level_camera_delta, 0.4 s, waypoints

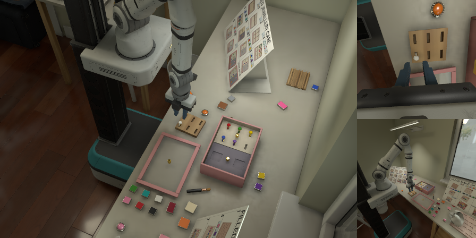R 3 1193 917, -1 100 1, 88 1 -48, 26. Base. Camera 1279, 0 80 60, 100 0 0

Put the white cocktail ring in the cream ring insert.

R500555499500498500500 B500500500
